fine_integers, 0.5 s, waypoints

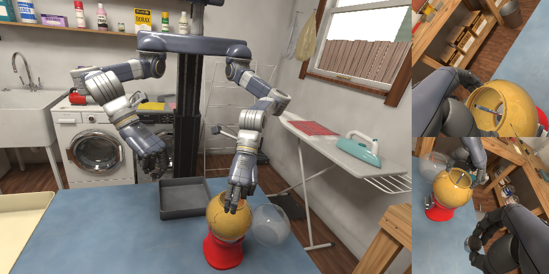R 644 -220 1133, 0 1 -100, 60 80 0, 18, tips 15 31 124, 24 67 125, 6 61 125, -10 43 56, -22 42 51. L 691 6 1052, 0 0 -100, -88 47 0, 72, tips 15 -5 124, 24 -92 125, 6 -92 125, -10 -40 61, -21 -40 55. Base. Camera 1120 -219 1468, -87 25 -43, 24 97 9
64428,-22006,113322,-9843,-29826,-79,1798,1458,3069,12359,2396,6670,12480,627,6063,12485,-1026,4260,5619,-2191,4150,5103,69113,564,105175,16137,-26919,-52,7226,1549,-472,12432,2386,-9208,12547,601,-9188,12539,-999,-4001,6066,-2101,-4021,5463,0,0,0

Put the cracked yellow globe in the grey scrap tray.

64384,-22020,113387,-9847,-29833,-67,330,1763,4746,11817,2184,5447,12154,632,5726,12340,-1061,4210,5578,-2131,4083,5121,69130,549,110879,16145,-26933,-4,5774,1641,-2847,12305,2278,-8050,12574,606,-8115,12429,-994,-4119,5669,-2110,-4031,5197,1,-1,-3
